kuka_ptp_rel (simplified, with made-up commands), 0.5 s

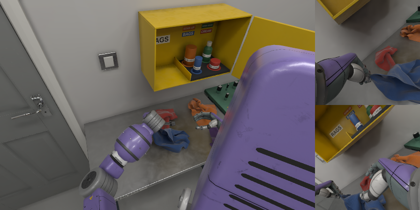R joints 29 19 30 105 76 -67 27, 515 -293 161, 36 88 -31, 93 -38 0, 50, tips 15 14 124, 21 79 125, 4 79 125, -12 80 122. L joints 86 7 -63 86 24 -83 52, 590 -74 129, 6 -1 -100, -98 18 -6, 0, tips 14 -44 125, 22 -52 126, 4 -45 125, -13 -47 122. Torso joints 428. Base. Camera 89 118 824, 65 -28 -70, -38 -92 2

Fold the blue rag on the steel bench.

R: PTP_REL {A1 -0.01, A2 -0.01, A3 -0.01, A4 0.07, A5 -0.03, A6 0.00, A7 0.05}
R: GRIP(50.5)
L: PTP_REL {A1 2.71, A2 7.65, A3 4.04, A4 14.84, A5 0.91, A6 -5.32, A7 -0.31}
